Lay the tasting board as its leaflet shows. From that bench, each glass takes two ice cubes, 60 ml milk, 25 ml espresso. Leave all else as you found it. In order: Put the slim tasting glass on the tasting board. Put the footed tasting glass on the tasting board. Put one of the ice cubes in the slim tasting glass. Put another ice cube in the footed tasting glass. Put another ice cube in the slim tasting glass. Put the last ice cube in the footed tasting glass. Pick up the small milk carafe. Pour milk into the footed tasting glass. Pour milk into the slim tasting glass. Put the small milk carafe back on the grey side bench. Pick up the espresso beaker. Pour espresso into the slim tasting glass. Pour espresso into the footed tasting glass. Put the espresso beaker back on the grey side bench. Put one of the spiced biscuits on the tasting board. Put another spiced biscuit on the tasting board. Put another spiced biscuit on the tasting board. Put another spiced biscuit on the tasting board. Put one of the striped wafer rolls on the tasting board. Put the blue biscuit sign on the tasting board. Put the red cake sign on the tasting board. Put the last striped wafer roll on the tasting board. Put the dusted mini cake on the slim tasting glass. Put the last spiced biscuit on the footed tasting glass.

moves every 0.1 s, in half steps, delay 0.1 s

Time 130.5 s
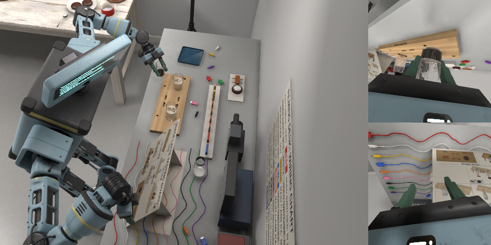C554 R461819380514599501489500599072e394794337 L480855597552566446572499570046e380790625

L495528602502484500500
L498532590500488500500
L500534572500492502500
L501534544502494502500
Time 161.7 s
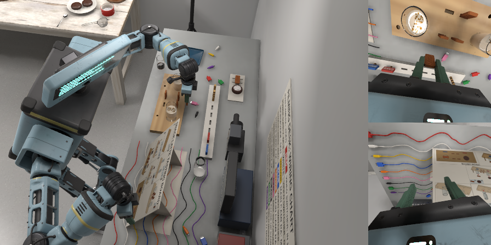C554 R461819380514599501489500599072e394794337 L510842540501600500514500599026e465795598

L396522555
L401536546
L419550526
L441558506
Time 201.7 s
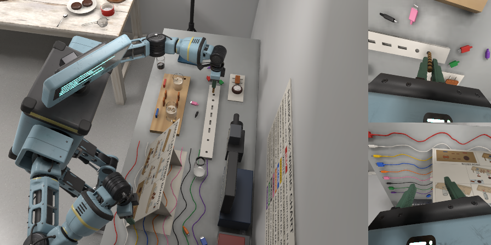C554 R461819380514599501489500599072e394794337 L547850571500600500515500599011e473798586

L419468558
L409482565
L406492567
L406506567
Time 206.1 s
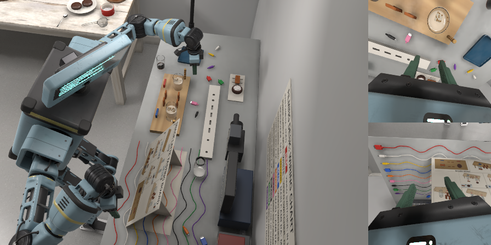C554 R448809382514599501489500599072e386787336 L524832578508600502496498600049e450791613

L564450412501470486500
L564452412502470484509e567478435
L564454412503470486500e564476426
L564454412503470486507
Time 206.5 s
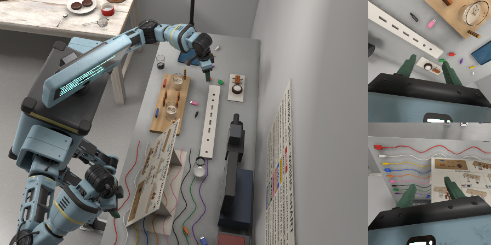C554 R448809382514599501489500599072e386788336 L537821559517598507474498597067e465789599

L564454412501474486500
L562456412503476488505
L557456416503478490500
L553458421501482490500
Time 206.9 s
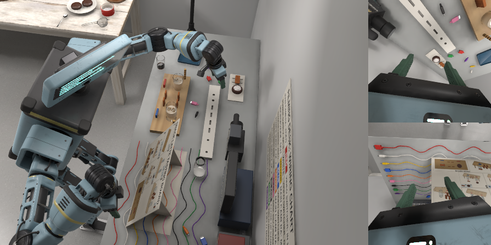C554 R448809382514599501489500599072e386787336 L551811540523596513455499589079e478783579

L540468442501488492500
L528478463
L514490483500498498500
L504498496
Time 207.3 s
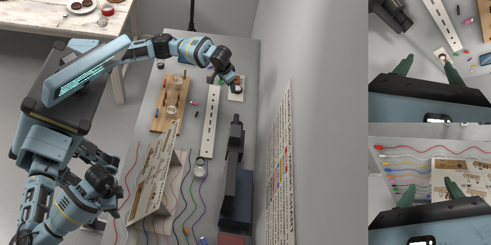C554 R448809382514599501489500599072e386787336 L558805528526595515448500586079e483778561

hold
hold
hold
B500503500
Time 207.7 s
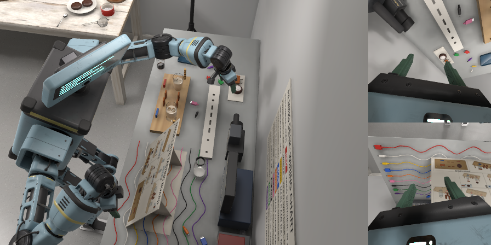C554 R448809382514599501489500599072e386787336 L558805528526595515448501585079e483777560

B500507500
B500512500
B501517500
B501522500
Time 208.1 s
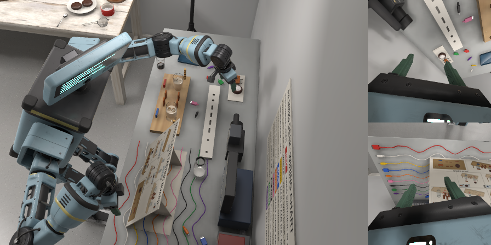C554 R449809385514599501489500599072e386787339 L559805531527595516448501585079e484777563

B501526500
B501530500
B501532500
B500534500
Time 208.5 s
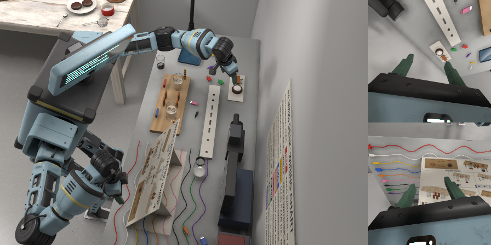C554 R451809397514599501489500599072e388787350 L561805543527595516448501585079e486777574

B500536500
B501537500
B501537501
B501536501
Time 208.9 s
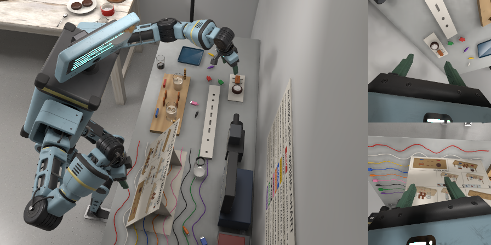C554 R453809413514599501489500599072e391787365 L564805559527595515448501585079e488777589

B501534500
B501532500
B501529500
B501525500
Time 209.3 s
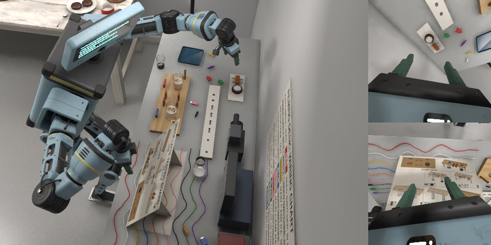C554 R456809427514599501489500599072e394787380 L566805574526595515448501585079e491777604

B501522500
B500518500
B500513500
B500507500
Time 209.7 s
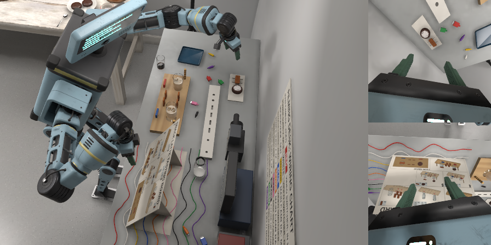C554 R458809436514599501489500599072e396787390 L568805583526595515448501585079e493777614

hold
hold
hold
hold
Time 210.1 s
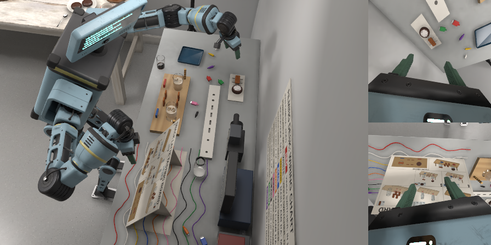C554 R458809437514599501489500599072e396787392 L568805583526595515448501585079e493777616

hold
hold
hold
R500502500 L500502500
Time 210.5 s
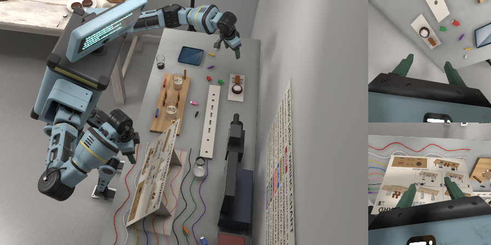C554 R458809437514599501489500599072e396787392 L568805584526595515448501585079e493777616

R500510500e504514500 L500514500e504524496
R500526500500500502500e506530499 L500530500500500502500e509552493
R502540500e508544499 L502546498e511572491
R502546500e502548498 L502550500e511578493
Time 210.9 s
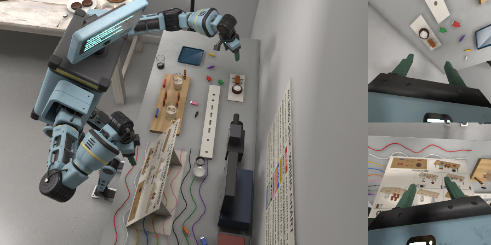C554 R458814437513599501489500599072e396790392 L568810584525595515448500585079e494783615

R500548500e496542498 L500546500e509572495
R498546500e496538500 L498544500e507566495
R500534500e498532500 L500534500e507552495
R500534500e500530498 L500532500e506546497
